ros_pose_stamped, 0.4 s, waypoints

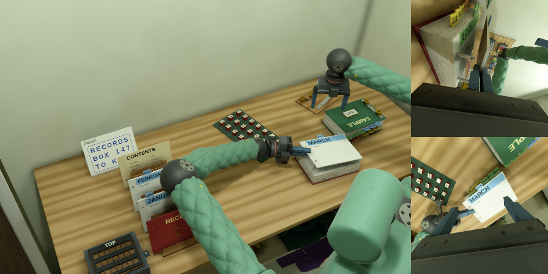R 550 -571 258, 0 0 -100, -75 -66 0, 102. L 530 -457 97, -69 -71 -9, -4 -9 100, 5. Base. Camera -101 680 1388, 52 -49 -70, -68 -73 -1
right_pose: {position: {x: 0.5498, y: -0.5708, z: 0.2582}, orientation: {x: -0.912, y: 0.409, z: 0.000, w: 0.002}}
right_gripper: {position: 0.1023}
left_pose: {position: {x: 0.5300, y: -0.4567, z: 0.0972}, orientation: {x: 0.690, y: -0.264, z: -0.265, w: 0.620}}
left_gripper: {position: 0.0046}
base: {forward: 0.0000, left: 0.0000, turn_left: 0.000}

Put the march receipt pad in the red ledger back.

right_pose: {position: {x: 0.5495, y: -0.5709, z: 0.2583}, orientation: {x: -0.912, y: 0.409, z: 0.000, w: 0.002}}
left_pose: {position: {x: 0.5308, y: -0.4565, z: 0.0947}, orientation: {x: 0.690, y: -0.264, z: -0.266, w: 0.620}}
left_gripper: {position: 0.0002}
base: {forward: 0.0001, left: 0.0001, turn_left: 0.000}
